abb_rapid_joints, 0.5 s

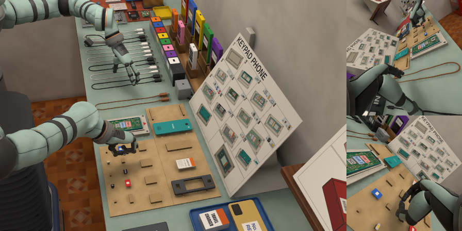R joints 117 101 -113 136 -147 59 -118, 492 -301 43, 5 0 -100, 100 0 5, 0, tips 15 29 91, 16 46 92, 6 37 58. L joints 84 51 -52 107 96 -80 40, 546 35 72, 0 0 -100, -57 82 0, 81, tips 13 10 103, 18 -89 104, 3 -90 105. Torso joints 125. Base. Camera 396 -1106 922, 21 71 -67, 97 -25 4
T_ROB_R: MoveAbsJ [117.4,101.0,-113.3,135.7,-147.1,58.7,-117.6], vmax, fine, tool0;
T_ROB_R: g_MoveTo 0.1;
T_ROB_R: Set_thumb [14.9,28.9,90.7];
T_ROB_R: Set_index [15.7,46.4,92.2];
T_ROB_R: Set_middle [5.6,36.8,58.5];
T_ROB_L: MoveAbsJ [84.0,50.8,-52.4,107.5,95.8,-79.6,40.0], vmax, fine, tool0;
T_ROB_L: g_MoveTo 80.6;
T_ROB_L: Set_thumb [12.7,10.3,103.3];
T_ROB_L: Set_index [17.8,-89.0,104.3];
T_ROB_L: Set_middle [3.5,-89.5,105.2];
Set_torso [125.4];
Set_base [0.0,0.0,0.0];

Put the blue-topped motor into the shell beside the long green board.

T_ROB_R: MoveAbsJ [117.7,75.6,-107.6,128.5,-149.9,70.2,-104.6], vmax, fine, tool0;
T_ROB_R: g_MoveTo 0.0;
T_ROB_R: Set_thumb [15.0,31.1,89.6];
T_ROB_R: Set_index [16.5,44.1,90.8];
T_ROB_R: Set_middle [5.5,36.7,59.1];
T_ROB_L: MoveAbsJ [83.8,50.7,-52.4,107.5,95.7,-79.4,39.8], vmax, fine, tool0;
Set_torso [126.6];
Set_base [-0.1,-0.1,0.0];
